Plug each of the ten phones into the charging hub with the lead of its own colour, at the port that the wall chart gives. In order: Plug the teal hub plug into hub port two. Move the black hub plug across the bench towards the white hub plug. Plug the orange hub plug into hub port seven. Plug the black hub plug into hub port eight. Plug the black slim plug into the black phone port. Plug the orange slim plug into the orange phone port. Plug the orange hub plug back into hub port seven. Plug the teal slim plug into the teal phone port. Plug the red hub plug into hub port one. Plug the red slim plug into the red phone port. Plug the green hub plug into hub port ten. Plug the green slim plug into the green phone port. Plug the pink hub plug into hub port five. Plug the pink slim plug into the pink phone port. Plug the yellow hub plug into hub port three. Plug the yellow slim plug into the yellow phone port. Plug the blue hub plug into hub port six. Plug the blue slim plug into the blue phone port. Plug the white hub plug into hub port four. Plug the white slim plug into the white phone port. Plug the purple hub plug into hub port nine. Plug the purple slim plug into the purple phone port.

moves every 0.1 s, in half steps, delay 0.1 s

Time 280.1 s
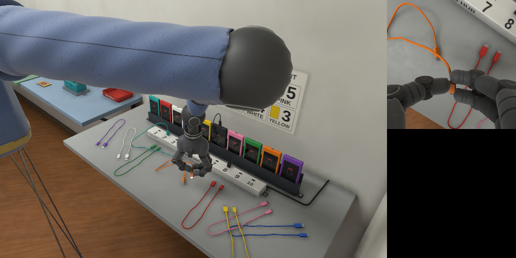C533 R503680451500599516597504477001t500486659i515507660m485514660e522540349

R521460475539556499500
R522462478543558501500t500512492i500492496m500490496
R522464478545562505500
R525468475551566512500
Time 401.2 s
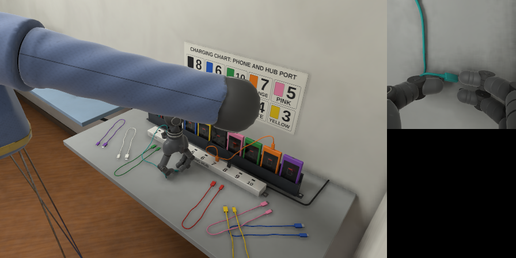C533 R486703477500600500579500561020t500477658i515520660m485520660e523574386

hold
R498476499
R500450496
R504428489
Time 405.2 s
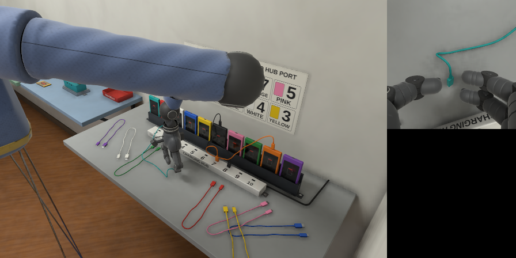C533 R483698479502600500462501592026t500475658i515523660m485523660e525563393

R496504516496498498500
R494512531492498498500e494504565
R493518528492498498500e493508558
R498518512
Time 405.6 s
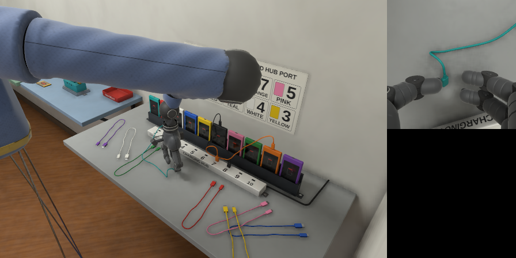C533 R483700483503600497461504592026t500475658i515523660m485523660e525564399

R497516496
R500512491
R500510491t500500501
R501510494
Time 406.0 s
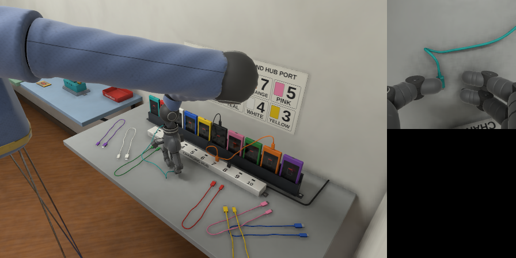C533 R483703482503600496461505592026t500475658i515523660m485523660e524566402

R499510497
R499506497
R499502497
hold
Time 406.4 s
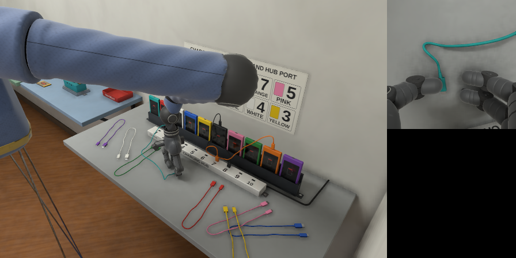C533 R484705482503600496461505592025t500475658i515523660m485523660e524567401

R496500498
hold
hold
Rt500498502
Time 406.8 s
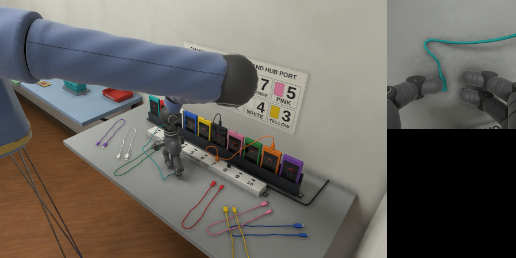C533 R484705482503600496461505592025t500476658i515523660m485523660e524567401

hold
R496500498t500504501i500495500m500495500
R498500495
R499500486499498497500i500495500m500495500
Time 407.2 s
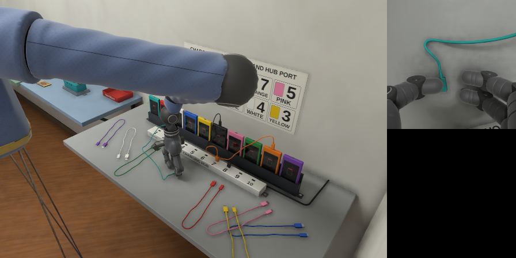C533 R484705481503600496461505592021t500477658i515521660m485521660e524567401

R498500474499490493500t500503501i500495500m500495500
R496500470499482490500i500495500m500495500
R495502479498480487500t500502501i500495500m500495500
R494500494499482490500t500503500i500495500m500495500
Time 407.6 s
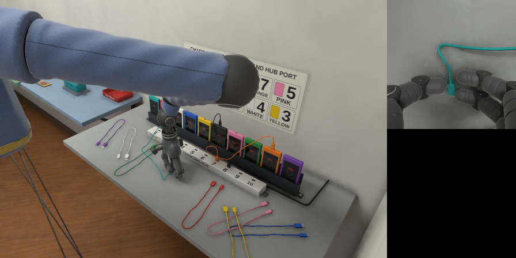C533 R484706477509600496454508588011t500482659i515515660m485515660e524567399

R495498504499490493500t500504500i500495500m500499500
Rt500499500i500495500m500501500
Ri500495500
Ri500495500
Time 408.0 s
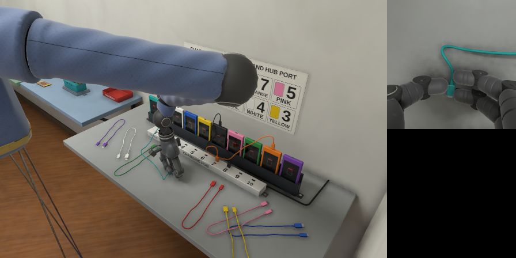C533 R484706477513599496449510585007t500483659i515510660m485514660e524567402

Ri500495500
Ri500495500
Rt500503499i500499499m500498499
Rt500505498i500498498m500496498
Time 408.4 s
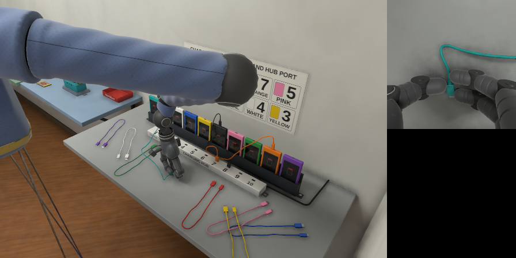C533 R484706477513599496449510585006t500481659i515506661m485515660e524567402

hold
Rt500505498
Ri500497498
Rt500505498m500496498
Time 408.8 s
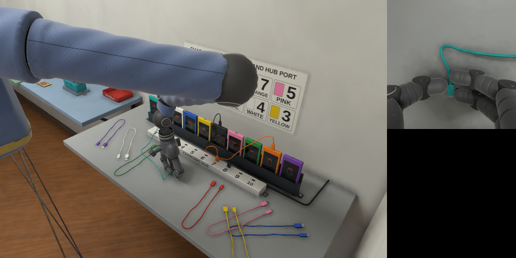C533 R484706477513599496449510585005t500483658i515507660m485514660e524567402

Rt500504499i500498499m500497499
hold
Rm500496499
hold
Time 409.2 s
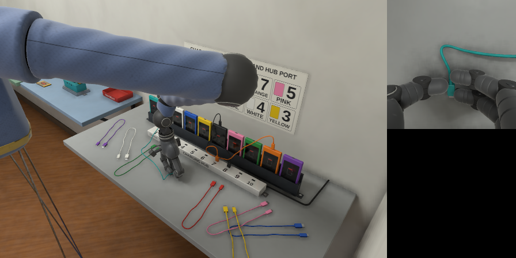C533 R484706477513599496449510585004t500484659i515507660m485514660e524567402

hold
hold
Rt500504498i500497498
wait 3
R497500501
R497502501
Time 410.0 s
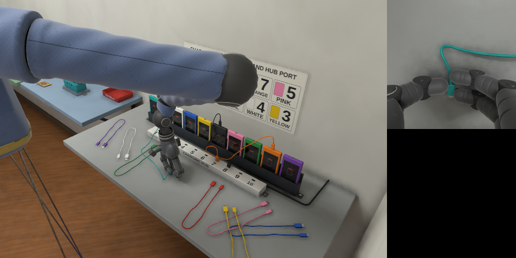C533 R484706477513599496449510585004t500484659i515507660m485514661e524567402

hold
hold
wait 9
R497498501
R497494501e503492499
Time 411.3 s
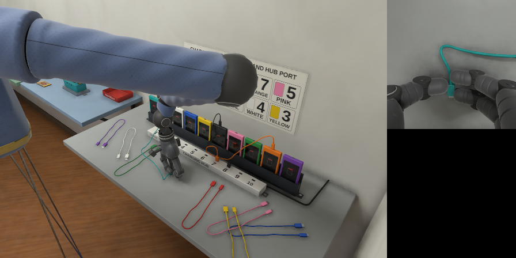C533 R484706477513599496449510585004t500484659i515507660m485514660e524567402

R497492501
hold
hold
Ri500496498m500496498
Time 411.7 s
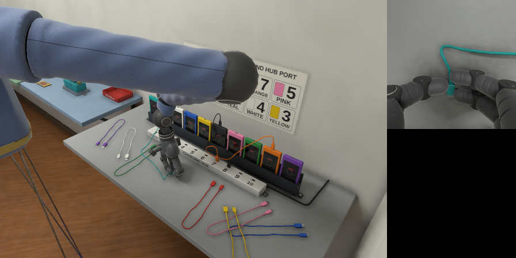C533 R484705477513599496449510585004t500484659i515507660m485514661e524566402

Rt500504498
Rt500505498i500495498
Rt500505497i500495497m500495497
Rt500506497i500494497
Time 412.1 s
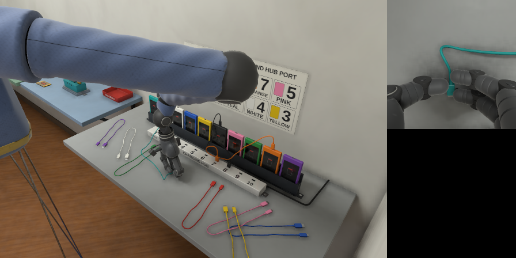C533 R484705477513599496449510585003t500484658i515507661m485513661e524566402

Rm500494497
Rt500507497
Rt500507496i500493496
Rt500508496m500493496
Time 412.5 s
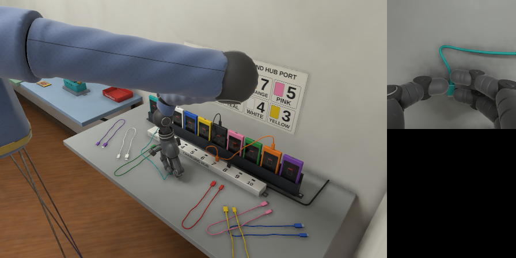C533 R484705477513599496449510585003t500485658i515507661m485513660e524566402

Ri500492496
Rt500509496m500492496
Rt500509495i500492495
Rt500510495i500491495m500491496
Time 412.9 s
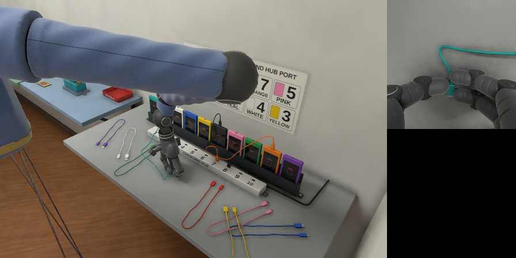C533 R484705477513599496449510585002t500485659i515507661m485513660e524566402

hold
hold
hold
R496480503
R493458508
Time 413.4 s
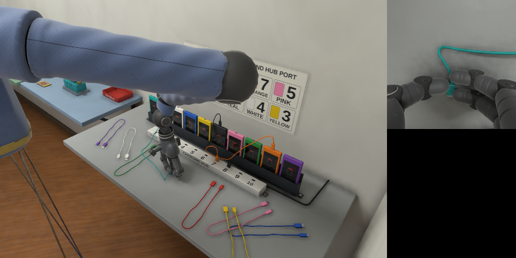C533 R484705477513599496449510585002t500485659i515506661m485513661e524566402

R483434534510502503500
R472420560521504507500
R463424580541506509500e505484441
R458440589557508509500t500511493i500492496m500490495e503508403
